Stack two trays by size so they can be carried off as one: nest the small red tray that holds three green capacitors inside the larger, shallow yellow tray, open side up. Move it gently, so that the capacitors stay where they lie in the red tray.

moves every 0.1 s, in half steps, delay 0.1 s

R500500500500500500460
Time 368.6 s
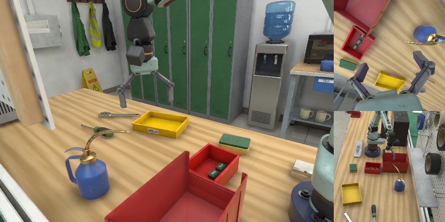C522 R488539356500600500402500478092e547465334

R508504500499504501460
R521508503496510501460
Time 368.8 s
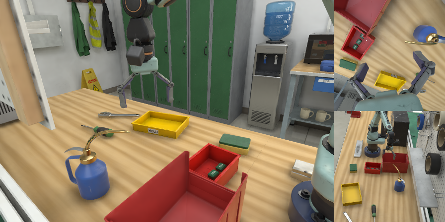C522 R488539356500600500402500478087e548465334

R544518507491520502460
R565526509487530503463
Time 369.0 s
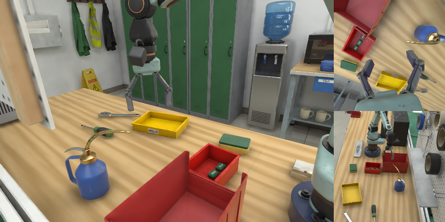C522 R491540357499600498402499482052e549464335

R583536512483538505500
R594540513480544504500
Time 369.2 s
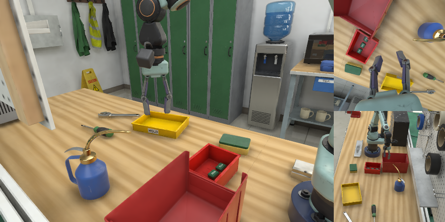C522 R495542357498600496401498489035e551463335

R597544513480546504500
R598544511478546506500
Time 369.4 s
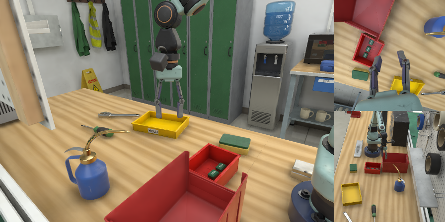C522 R504546359495599489400496504036e557460337

R598546511478546506500
R598548511478546506500
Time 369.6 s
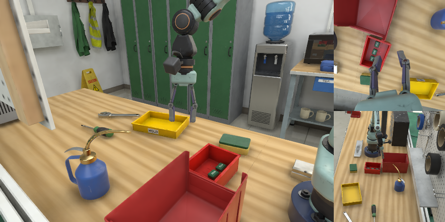C522 R510549359493599486401495513036e559460338

R597552510480548504500
R594556510480548504500
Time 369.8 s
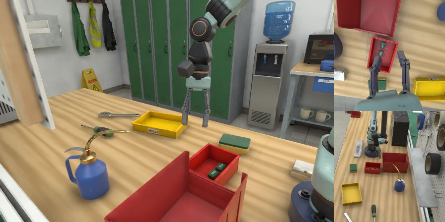C522 R517553360489598481404494526036e562459339

R592560507480548504500
R588564505478546506500
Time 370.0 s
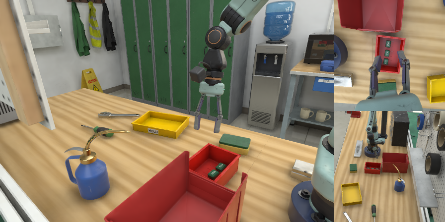C522 R525557361485596478408495538036e564459340

R576568502480544504500
R562570498480542504500
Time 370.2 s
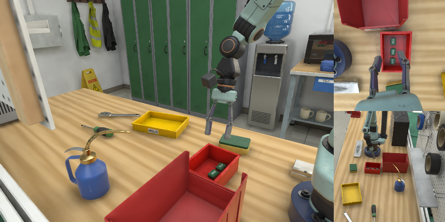C522 R533564362480594473415496552036e564460345

R543564494484536503500
R525552492489528502500
